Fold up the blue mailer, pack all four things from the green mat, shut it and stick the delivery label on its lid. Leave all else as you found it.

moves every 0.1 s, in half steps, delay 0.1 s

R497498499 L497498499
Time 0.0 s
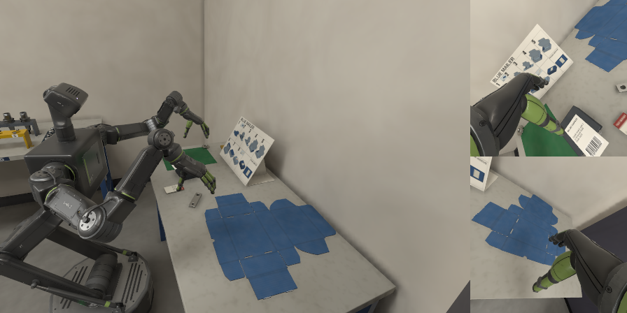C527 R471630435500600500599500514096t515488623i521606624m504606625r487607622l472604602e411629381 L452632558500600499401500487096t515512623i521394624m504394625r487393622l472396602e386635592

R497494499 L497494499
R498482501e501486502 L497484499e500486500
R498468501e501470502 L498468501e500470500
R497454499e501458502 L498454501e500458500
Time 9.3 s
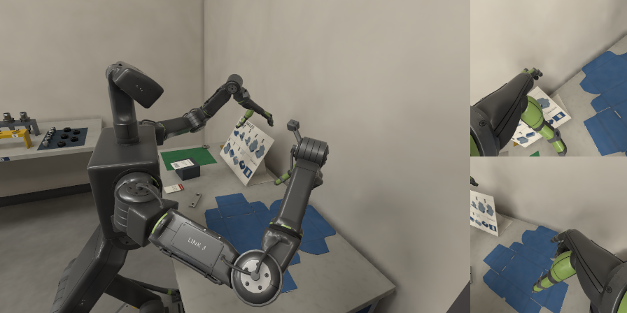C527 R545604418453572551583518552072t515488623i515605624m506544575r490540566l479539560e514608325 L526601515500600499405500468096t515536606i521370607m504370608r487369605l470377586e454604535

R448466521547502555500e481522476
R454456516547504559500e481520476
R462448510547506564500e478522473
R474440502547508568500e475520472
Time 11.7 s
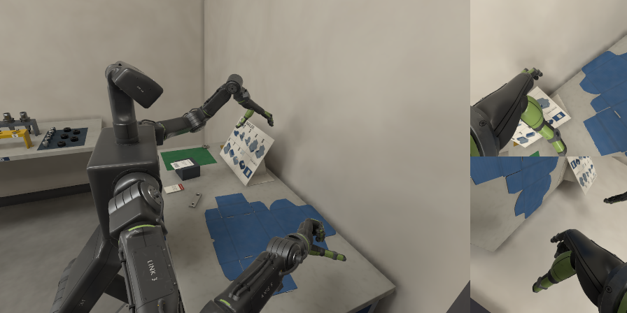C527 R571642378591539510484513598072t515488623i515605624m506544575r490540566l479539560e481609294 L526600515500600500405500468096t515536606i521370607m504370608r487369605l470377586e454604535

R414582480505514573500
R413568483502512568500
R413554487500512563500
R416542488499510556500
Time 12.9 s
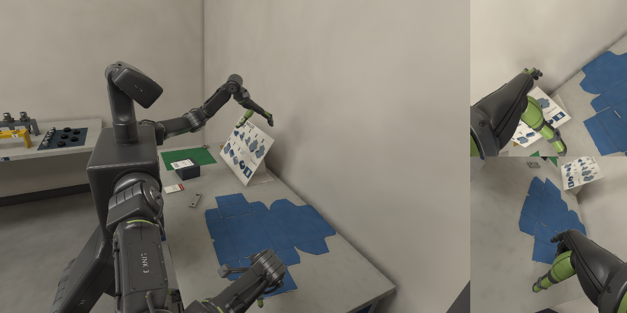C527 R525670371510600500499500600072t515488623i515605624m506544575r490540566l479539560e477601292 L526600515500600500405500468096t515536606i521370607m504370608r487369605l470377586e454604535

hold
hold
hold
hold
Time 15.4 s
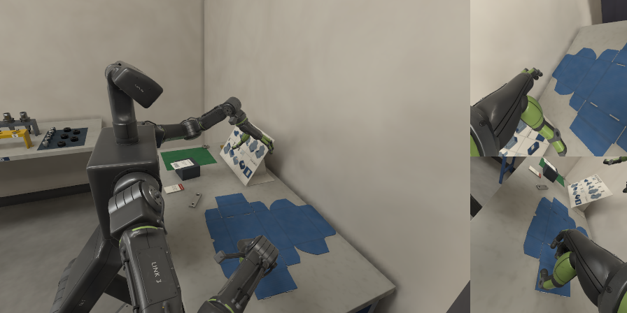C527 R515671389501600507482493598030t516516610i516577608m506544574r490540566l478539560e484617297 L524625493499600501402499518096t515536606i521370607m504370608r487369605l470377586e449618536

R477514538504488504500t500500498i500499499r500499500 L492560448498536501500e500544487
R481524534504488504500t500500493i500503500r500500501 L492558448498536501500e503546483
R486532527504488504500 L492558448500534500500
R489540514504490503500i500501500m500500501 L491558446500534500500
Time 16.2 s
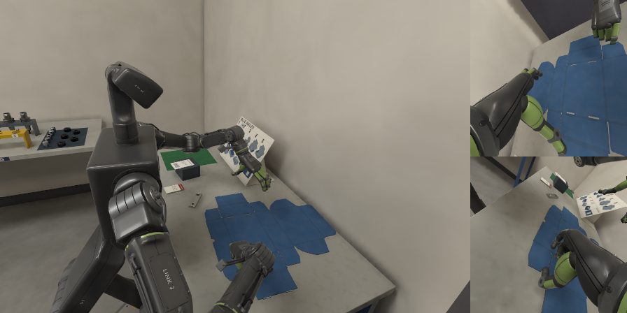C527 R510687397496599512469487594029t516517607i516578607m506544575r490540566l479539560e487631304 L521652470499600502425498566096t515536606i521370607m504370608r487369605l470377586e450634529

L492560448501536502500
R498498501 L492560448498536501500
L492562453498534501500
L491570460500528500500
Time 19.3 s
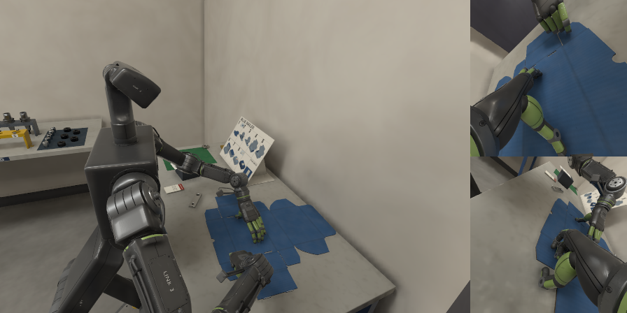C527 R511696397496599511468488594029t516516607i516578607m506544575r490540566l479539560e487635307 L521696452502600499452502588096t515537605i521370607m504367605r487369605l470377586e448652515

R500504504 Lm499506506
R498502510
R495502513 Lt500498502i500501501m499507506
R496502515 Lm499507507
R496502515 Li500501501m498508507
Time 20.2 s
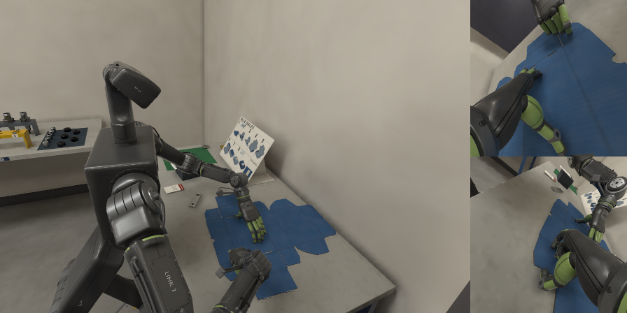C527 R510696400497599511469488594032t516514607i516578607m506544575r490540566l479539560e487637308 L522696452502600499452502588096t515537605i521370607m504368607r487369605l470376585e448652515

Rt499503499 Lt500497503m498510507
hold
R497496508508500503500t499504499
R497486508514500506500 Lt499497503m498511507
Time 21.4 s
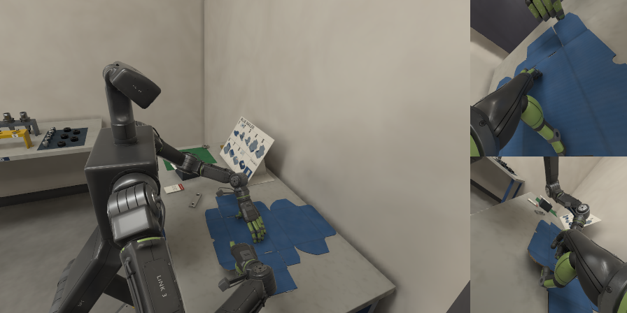C527 R509683402484586548473450582027t516519606i516578607m506544575r490540566l479539560e482636304 L522696452503600499452502588096t514537606i521370607m504368607r487369605l470376585e448652515

R498478514528500511500t499500500
R497480517524500508500t499499500 Lm499514508
R490490534508498503500t499498500
R485500550490500498500t500498501
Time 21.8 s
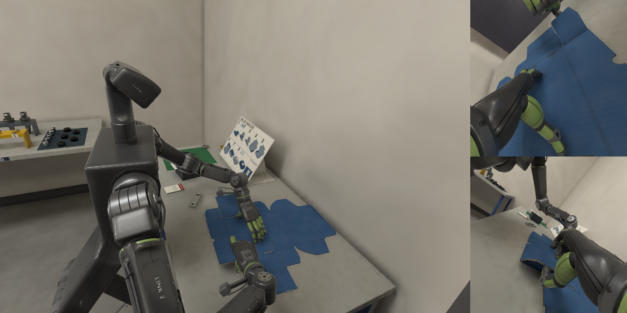C527 R507680408481580556474441576027t515518606i516578607m506544575r490540566l479539560e480640306 L522696452503600499452502588096t515537606i521370607m504368607r487369605l470376585e448652515

R485504555478504495500t500498501 Lm499514508
R488506548472508494500t500498500 Lm499515508
R494504538474518493500t500498500
R498502532479526493500
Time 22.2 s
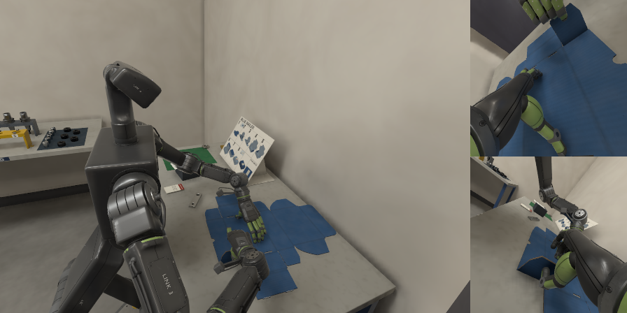C527 R505681416488589543478455587030t515516607i516578607m506544575r490540566l479539560e486639309 L522696452502600499452502588096t515537606i521370607m504368607r487369605l470376585e448652515

R498504528482530495500t500499500
R498508528483532497500 Lt501495503m499515508
R500510527481532498500 Lm499516508
R502512526482530500500t501500500
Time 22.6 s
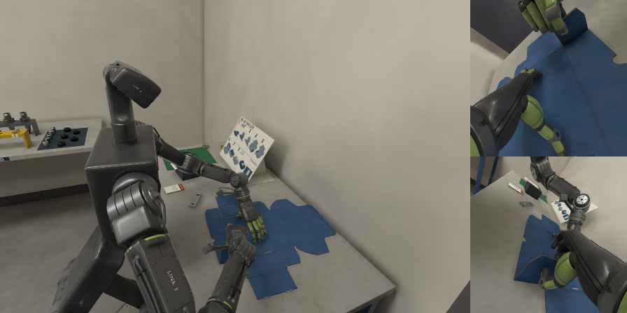C527 R505683422499595532498468595031t515515607i516578607m506544575r490540566l479539560e489639311 L522696452503600498452503588096t515537605i521370607m504369607r487369605l470376585e448652515

R503516523482530500500
R503520521480532501500m500500499
R505520520480532501500 Lm499516509
R506522517481532503500
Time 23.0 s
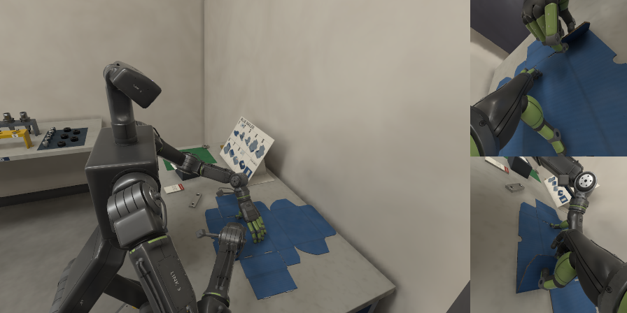C527 R505687426503598519520481596031t516515607i516578607m506544574r490540566l479539560e487649318 L522696452503600498452503588096t515537605i521370607m504369607r487369605l470376585e448652515

R506522513487532502500t500501499 Lt500495504
R507522510494534501500
R506524508496536500500 Lm499517509
R506524504498534501500e470532520
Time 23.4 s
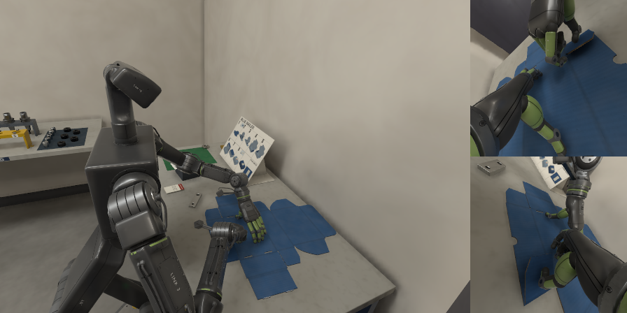C527 R507692428505599511547488588029t516517607i516578607m506544574r490540566l479539560e482658325 L522696452503600498452503588096t515537605i521370607m504369608r487369605l470376585e448652515

R505516502500522500500
Rt500499500
hold
Lm500518509
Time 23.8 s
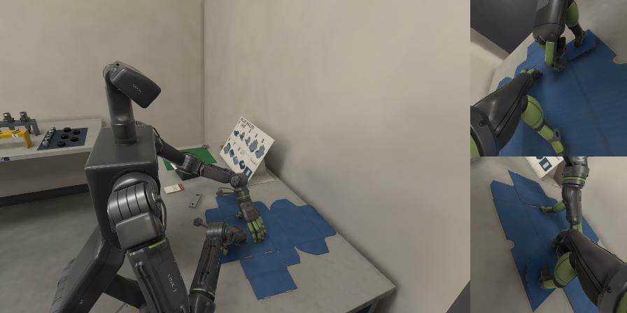C527 R507693428506599511553488584029t516517607i516578607m506544574r490540566l479539560e480660327 L522696452503600498452503588096t515537605i521370607m504369608r487369605l470376585e448652515

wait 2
R505470479500496500500
R514440460500492500500
R523430453500480500500t500499500
R532436457498470501500 Lt501495504
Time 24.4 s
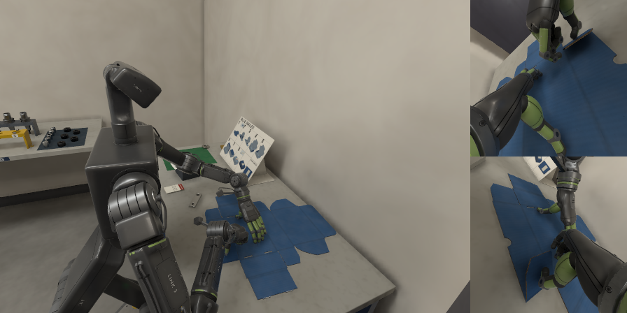C527 R509685422506599511549487586030t516516607i516578607m506544574r490540566l479539560e485652319 L522696452503600498452503588096t515537605i521370607m504369608r487369605l470376585e448652515

R548442467499464503500
R562450476501464502500 Lm500519509
R573460481501466502500
R581470487501466502500
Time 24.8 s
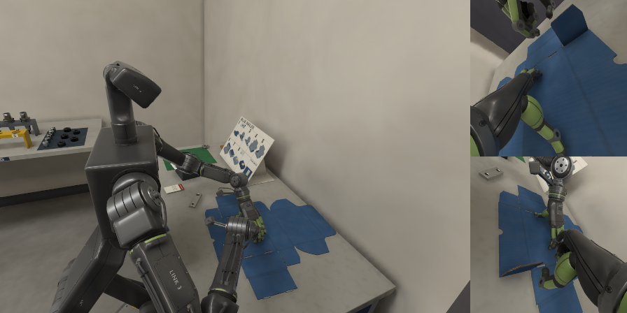C527 R521673415503599511522488597030t516516607i516578607m506544574r490540566l479539560e494637314 L522696452503600498452503588096t515537605i521370607m504369608r487369605l470376585e448652515

R583484492501464502500
R583496497500464500500
R583508501502464499500
R582516504502464499500
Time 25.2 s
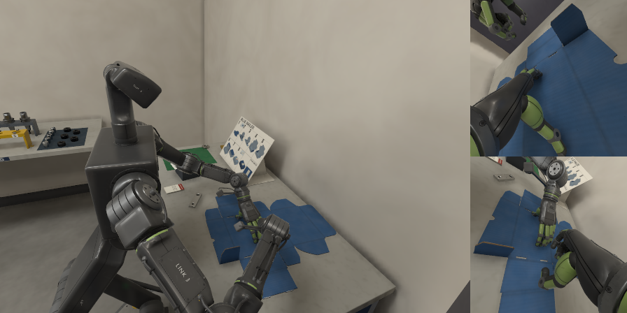C527 R539671413499599512496488599030t516516607i516578607m506544574r490540566l479539560e502636322 L522696452503600498452503588096t515537605i521370607m504369608r487369605l470376585e448652515

R582520504500466500500
R582522504500466500500
R581530502500474500500 Lm499519510
R577542502499484498500
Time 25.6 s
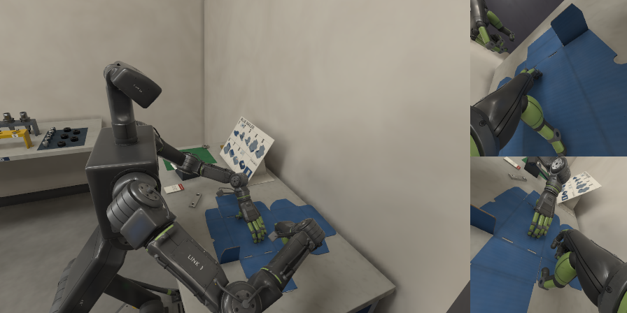C527 R554676414496599512474487596030t516516607i516578607m506544574r490540566l479539560e511636338 L522696452503600498452503588096t515537605i521370607m505369608r487369605l470376585e448652515

R552564501499492498500
R524578499
R507568496
R503542496 Lt499494505
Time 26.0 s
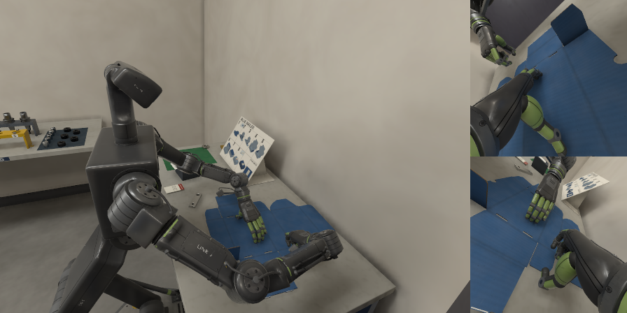C527 R563690415495599512469487594030t516516607i516578607m506544574r490540566l479539560e513639349 L522696452503600498452503588096t515537605i521370607m505369608r487369605l470376585e448652515

R502528499 Lm498520509
R500526500
R498516505
R496506511
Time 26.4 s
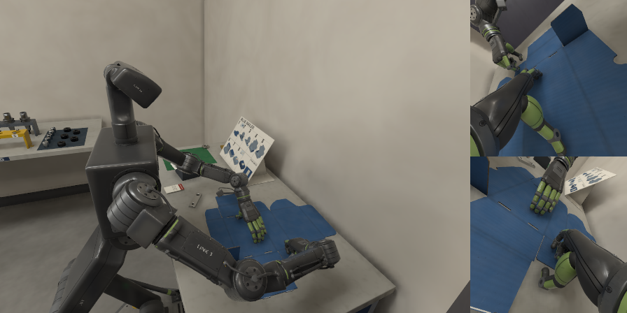C527 R563696414495599512469487594030t516516607i516578607m506544574r490540566l479539560e513640350 L522696452503600498452503588096t515537605i521370607m504369608r487369605l470376585e448652515

R496502515
R495502516
R495502516t500501500
R495502513
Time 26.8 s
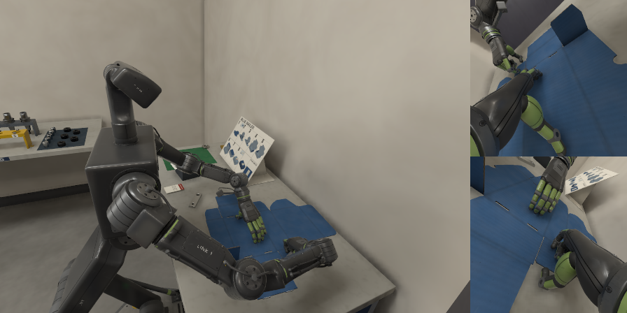C527 R562696417496599512469488594030t516516607i516578607m506544574r490540566l479539560e513641352 L522696452503600498452503588096t515537605i521370607m504369608r487369605l470376585e448652515

Rt500501500
hold
hold
R497494508507500501500
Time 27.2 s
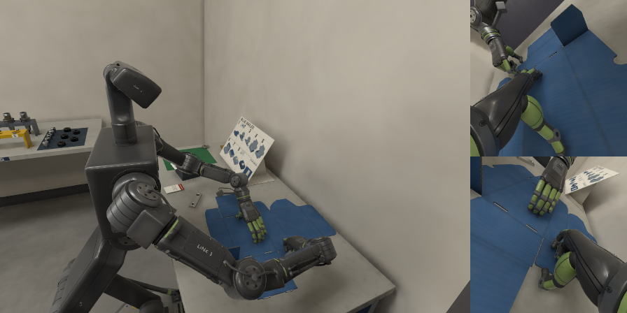C527 R562696418496599511469488594031t516515607i516578607m506544574r490540566l479539560e513641352 L522696452503600498452503588096t515537605i521370607m504370608r487369605l470376585e448652515

R498486505513500505500t499502499 Lt501494505
R498476505520500508500 Lm499519509
R498470505524500508500t499503498
R499470507526500507500
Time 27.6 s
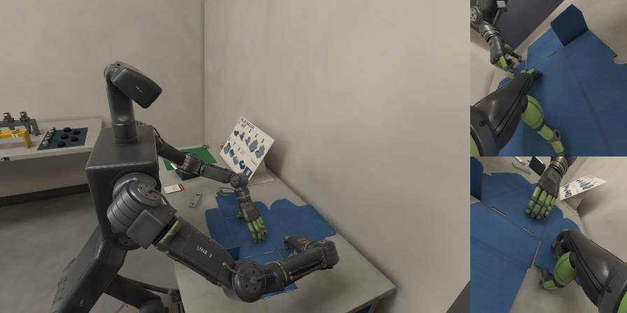C527 R562692418492597524470475592031t516515608i516578607m506544574r490540566l479539560e512641350 L522696452503600498453503588096t515537605i521370607m504370608r487369605l470376585e448652515

R497472508526500507500t499503498e501502497 Lt500494505
R496472511527498509500t499503498
R497472513527498509500
R496472515527500509500
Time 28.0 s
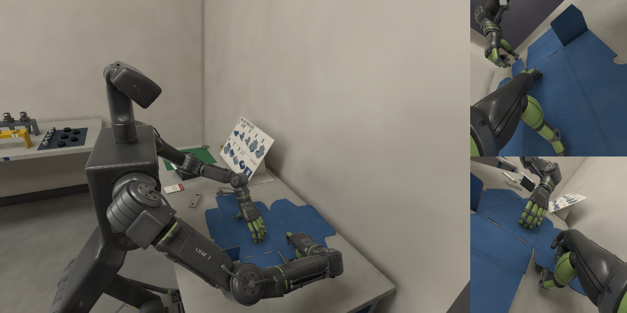C527 R562685419486589543473455585029t516517606i516578607m506544574r490540566l479539560e512642350 L522696452503600498452503588096t515537605i521370607m504370608r487369605l470376585e448652515

R495476518527500509500
R495478518529498510500 Lm499518509
R493480521527498509500t499500500
R488490539509500505500t499499500
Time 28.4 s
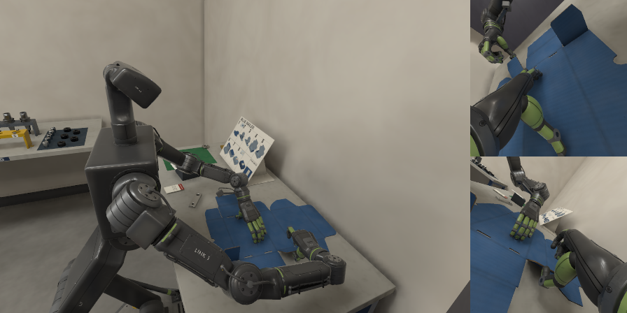C527 R561679422481579558476439575027t516519606i516578607m506544574r490540566l479539560e511643353 L522696452503600498452503588096t515537605i521370607m504370608r487369605l470376585e448652515

R483504555490500498500
R480516563478502495500t499497501 Lm500518509
R483528560472508494500t498493502
R488534548473518495500t498487503e491510487 Lt502494505
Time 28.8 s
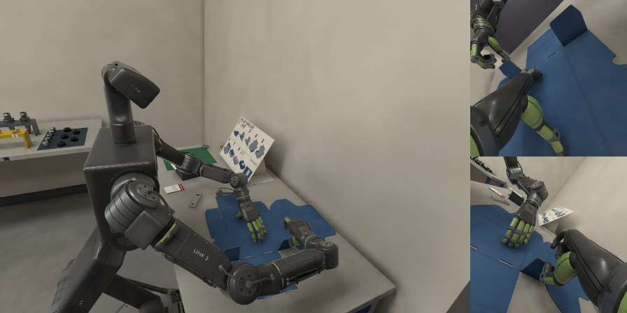C527 R558681433487589545477454586029t515516607i516578607m506544574r490540566l479539560e510645353 L522696452503600498452503588096t515537605i521370607m504369608r487369605l470376585e448652515

R496506538482526495500t499494501e492504475
R496502529483530497500
R495506527483530497500t500499500
R497510526483530497500
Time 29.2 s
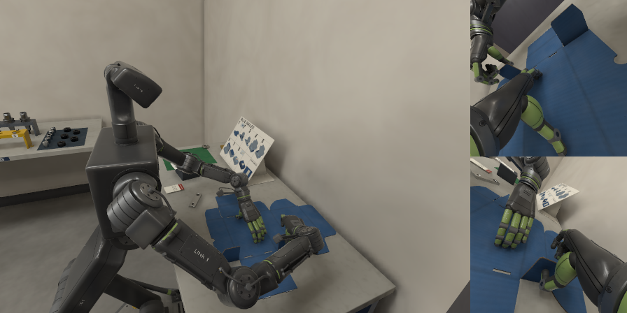C527 R558682438497594535493465593033t514513608i516578607m506544574r490540566l479539560e509645349 L522696452503600498452503588096t515537605i521370607m504370608r487369605l470376585e448652515

R499514525481530498500t501501499
R503516523480532501500t502502499
R502520521481532503500t502503499m500499500
R502524517484530504500t502503499
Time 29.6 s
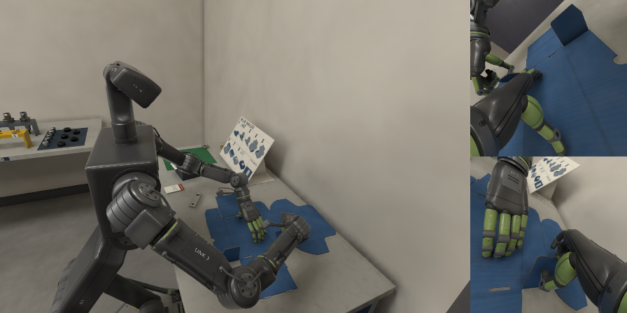C527 R558686443503598520518480596031t516515607i516578607m506544574r490540566l479539560e510644349 L522696452503600498452503588096t515537605i521370607m504370608r487369605l470376585e448652515

R504522516484530504500
R504522513487534502500 Lt500494505
R505522511494536501500t500501499
R505524506498536501500
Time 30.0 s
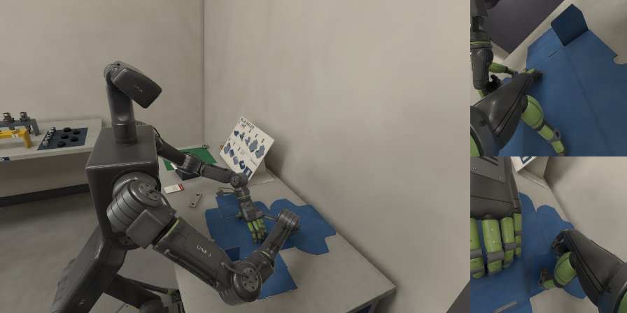C527 R559691445505599511542488590029t516517607i516578607m506544574r490540566l479539560e510645351 L522696452503600498452503588096t515537605i521370607m504370608r487369605l470376585e448652515

R506522504500532500500
R504514503500520500500
hold
R500504500t500499500
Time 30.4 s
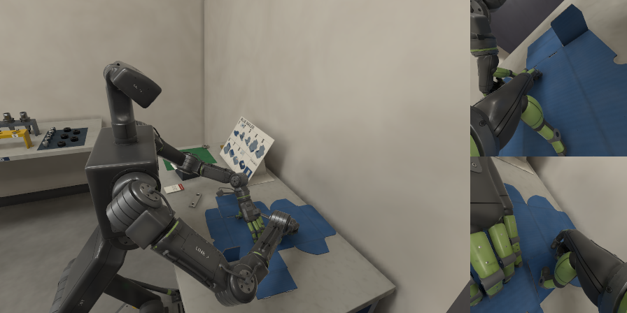C527 R560693445506599511552488584028t516517606i516578607m506544574r490540566l479539560e508648353 L522696452503600498452503588096t515537605i521370607m504370608r487369605l470376585e448652515

hold
Rt500498500
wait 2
R506472477
R509440455500498500500t501498500
R510430453500486500500
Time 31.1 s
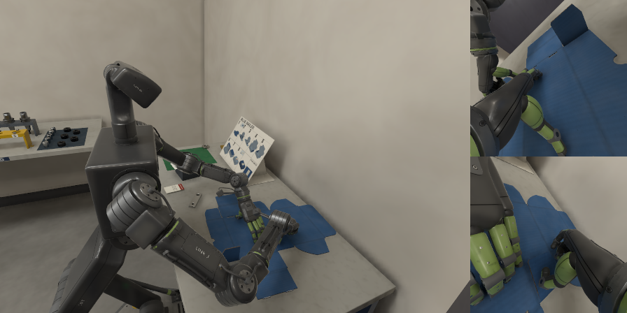C527 R561687441506599511552487584030t516516607i516578607m506544574r490540566l479539560e509645348 L522696452503600498452503588096t515537605i521370607m504370608r487369605l470376585e448652515

R501442462500472500500t500499500 L492526506509500509500
R495446467501466502500t499500500 L493494508508502507500m499518508
R487450469501464502500t500501500 L491456509505504506500
R479450470500464500500 L488426512503504505500t500498502
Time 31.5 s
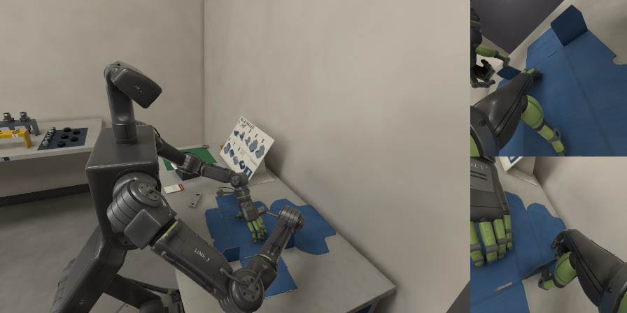C527 R560677434504599512535488593030t516516607i516578607m506544574r490540566l479539560e511638341 L521694453501600499453501588096t515533609i521370607m503380613r487369605l470376585e449650517

R469450473500464500500 L481412516498504501500t500503498m500493498
R467450474500464500500e508472480 L461428530497504499500t500504497m501486495
R468458476501466502500 L444448545497504499500t500504497m501486493
R479474486499478503500 L433472553496506500500m501491495
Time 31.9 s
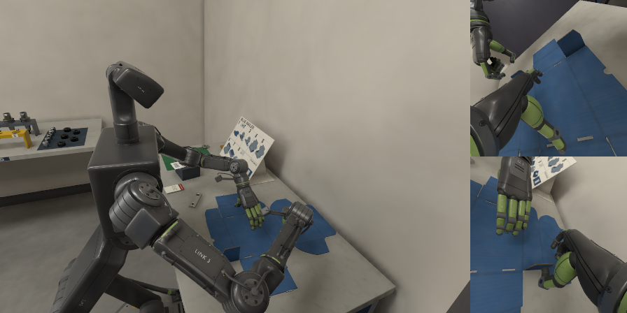C527 R554667428502599513509487599029t516516607i516578607m506544574r490540566l479539560e512633336 L516678458501600498456503590096t515535608i521370607m504376612r487369605l470376585e444645525

L428488558495506498500
L427494561495504498500m500498499
L434494555496504500500
R497498499 L458496532
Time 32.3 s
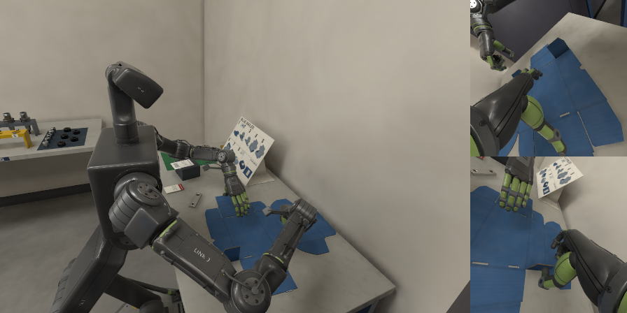C527 R553665427500599512502488599029t516516607i516578607m506544574r490540566l479539560e512633336 L501675470503600494459507591096t515536607i521370607m504370609r487369605l470376585e427640535

L485498510
hold
hold
hold
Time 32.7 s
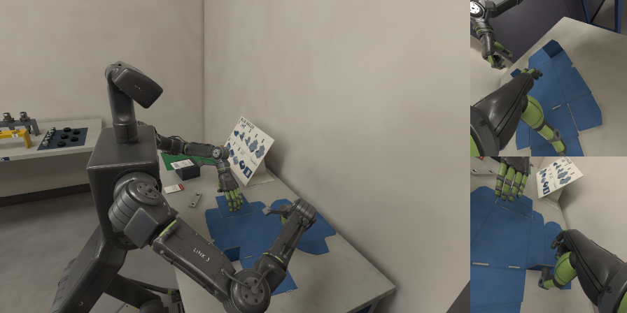C527 R553665427500599512503488599029t516516607i516578607m506544574r490540566l479539560e512633336 L498675473502600493460507591096t515536607i521370607m504370608r487369605l470376585e425639536

hold
L497500499
L496500497
hold
hold
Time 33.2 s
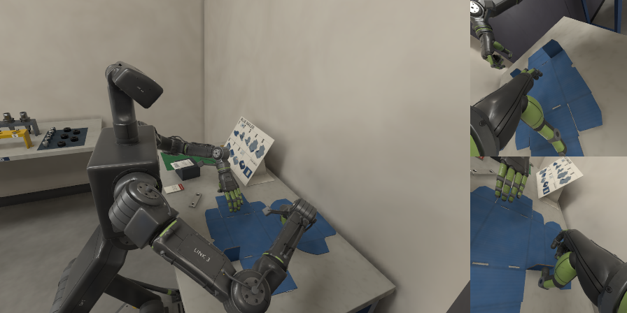C527 R553665427500599512503488599029t516516607i516578607m506544574r490540566l479539560e512633336 L497675473502600493460507591096t515536607i521370607m504370608r487369605l470376585e425639536

hold
Rt500499501i500503501m500500501
Rt501490508i500511504m499504512r500499504l500500501
Rt501475513i501533506m498527535r498509528l500500515
Rt500461506i504543501m498565538r496544547l497520540
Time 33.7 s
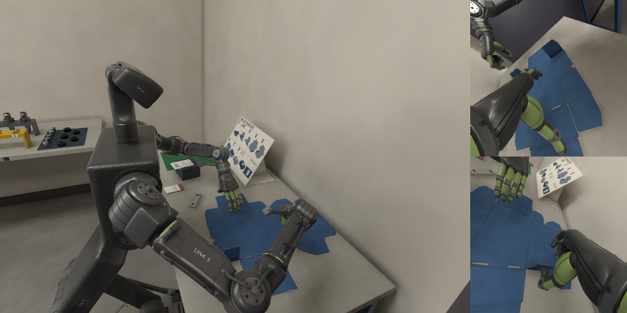C527 R553665427500599512503488599049t517506616i516592613m505549590r491540575l479538564e512633336 L497675473502600493460507591096t515536607i521370607m504370608r487369605l470376585e425639536

Rt498458492i505537495m499578520r496582534l492561539
Rt496472488m500556501r498579509l490581510
Rt499487491i502508496m500525494r502543494l491562487
Rm500510495r502516493l499528483
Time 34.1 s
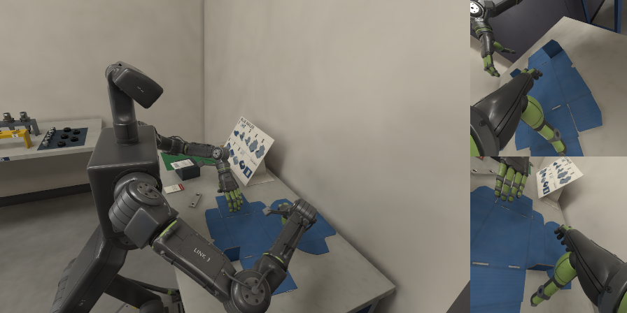C527 R553665427500599512503488599096t514466609i521629608m504625611r486624609l469615594e512633336 L497675473502600493460507591096t515536607i521370607m504370608r487369605l470376585e425639536

Rt501498497r501507496l501509492
Rl501505494 Li500501501m500501500
Lt500495505i498506506m499519506r500508504l500500501
Lt500488511i496511510m500558501r500546510l501520516
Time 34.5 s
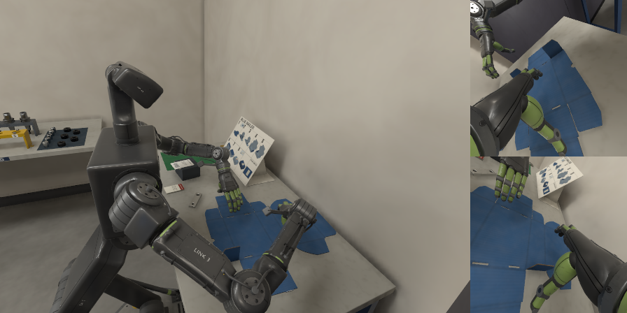C527 R553665427500599512503488599096t515464606i521630607m504630608r487630605l470623586e512633336 L497675473502600493460507591096t515535608i521371609m504374610r487371606l470376585e425639536

Lt499481514i495519513m501577478r501581488l505558518
Lt499481511i496520511m502562462r502576464l509580490
Lt501487506i498514507r504542456l507561460
Lt501494503m501508485
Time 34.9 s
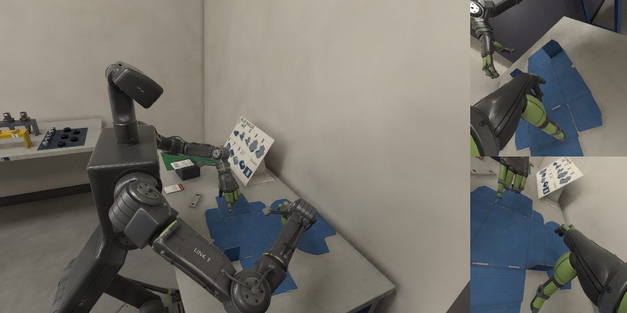C527 R553665427500599512503488599096t515464606i521630607m504630608r487630605l470624585e512633336 L497675473502600493460507591074t515513623i515393623m505455578r490459574l478461572e425639536

Lm501502494l501503479
Ll500499496
R489500505 L493498504t500488502i500511502r500500496l501500497
R474502515497496499500 L482494509499502498500t500484502i500511502
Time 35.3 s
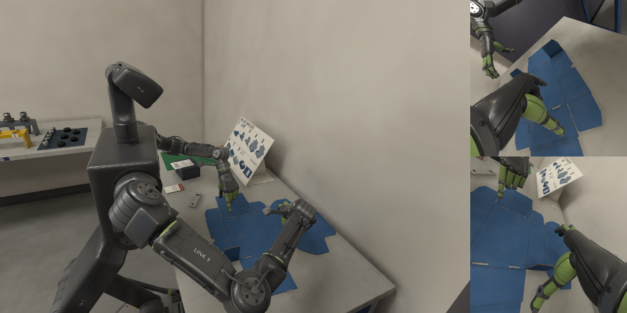C527 R552665427500599512503488599096t515464606i521630607m504630608r487630605l470624585e512633336 L497675473502600493460507591069t515511623i515397625m506456575r490460569l478460561e424639536

R460506522495494498500 L475492512499504498500i500513500
R456506524496494500500 L471492514497504499500i500511492
R457506526496494500500 L472492516i500511488
R457506526496494500500 L474492515499502498500t500500497i501510484
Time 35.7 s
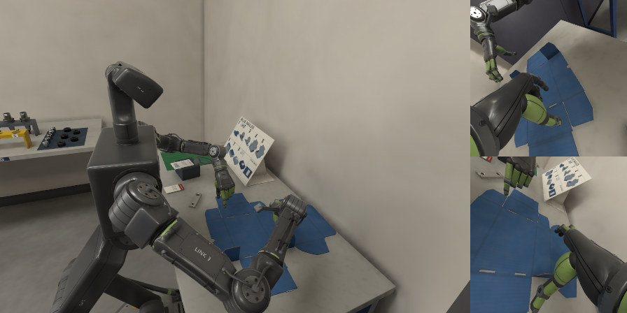C527 R544667432500600508498492600096t515464606i521630607m504630608r487630605l470624585e512634338 L492674476503600492462509592044t515496625i515416619m506456574r490460566l479461560e418636539

R458506523496494500500 L473492513499504498500t500496493i500503492
R458508523494494501500 L473496513498504501500t500490486i500503494
R456506524496494500500 L473502513498504501500t500489485i499500499
R458508523495494498500 L475508512t501490497i501507497m500500499r500500499l500500499
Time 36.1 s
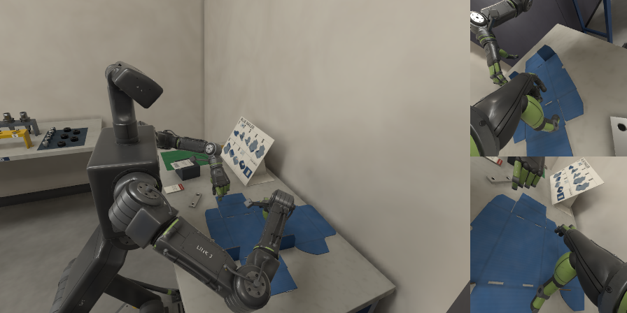C527 R534669438500600504493496600096t515464606i521630607m504630608r487630605l470624585e513635342 L486674480503600491465510593031t516485611i516421609m506456574r490460566l479461559e412633541

R460512522495494498500 L478516511497502499500t499504503i500501499m499500500r501500500l501500500
R461516521496494500500 L486522507497504499500t500500496m499500500l500500501
R465524520496494500500 L491526504t499496494i500503499m500500499r500500499l500500499
R472532516496494500500 L495528498500502500500t500499494i500499500m501500500r499500500l500500501
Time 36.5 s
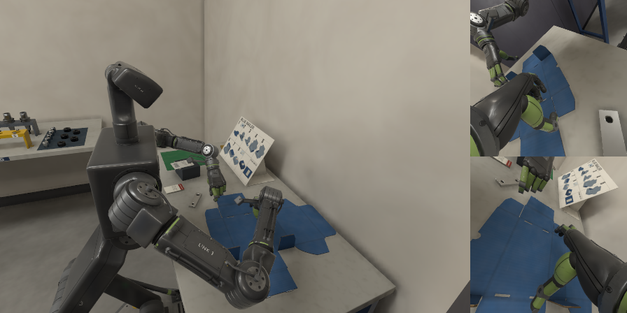C527 R527673443500600501489499599096t515464606i521630607m504630608r487630605l470624585e513638346 L483678481504599489467511594028t516483609i516424607m506456574r491460566l479461559e408632541

R480538510496494500500 L499528498499502498500t499499501i500503500m501500499r500500499l500500499
R488542504496494500500 L499528498t500502499i499497501m500500501r500500501l500500501
R495546498 L496528497500502500500i500498500
R496546497 L497528499500502500500t501501498
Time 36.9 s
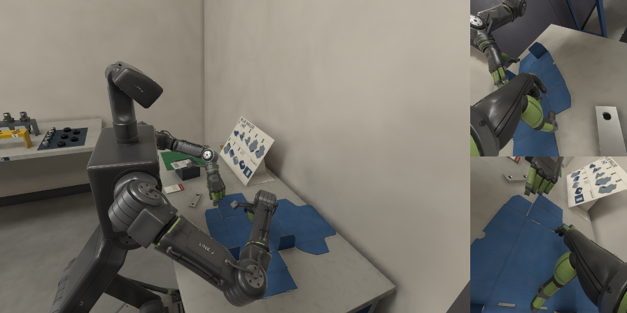C527 R524682444500600497486503599096t515464606i521630607m504630608r487630605l470624585e512641349 L483685481504599488468512594029t515484608i516423608m506456574r490460566l478461560e408634540

R499536498 L499520498
R499516498 L499508498
hold
hold
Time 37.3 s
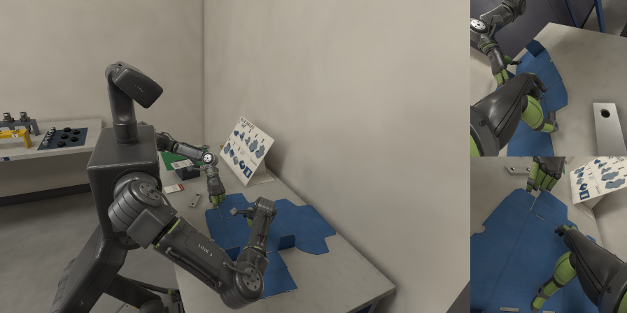C527 R524687444500600497486503599096t515464606i521630607m504630608r487630605l470624585e510643349 L483688481504599488469512594029t516484607i516422607m506456574r490460566l478461560e408636539

L498498496
hold
R501498497
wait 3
R497522499
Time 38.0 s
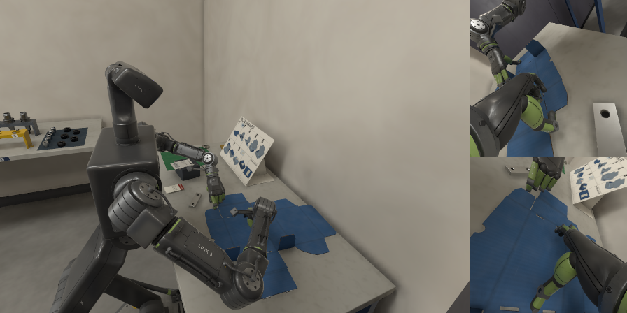C527 R524687444500600497486503599096t515464606i521630607m504630608r487630605l470624585e511643349 L483688481504599488469512594029t516484607i516422607m506456574r490460566l478461560e408636539

R497546499 L499502498
R496548500 L498518501
R497534499 L499536503
R499528498 L498538501
